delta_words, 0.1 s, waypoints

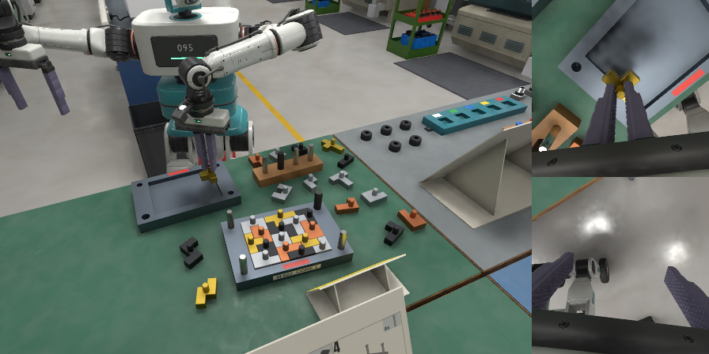R -622 419 841, 0 100 0, -97 -1 24, 128. L -164 547 731, 0 100 0, -97 0 23, 13. Base. Camera 638, -1 63 78, 100 2 0

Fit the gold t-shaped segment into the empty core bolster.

R right 0 L down 13 tipaway 0 close 13 B500500500
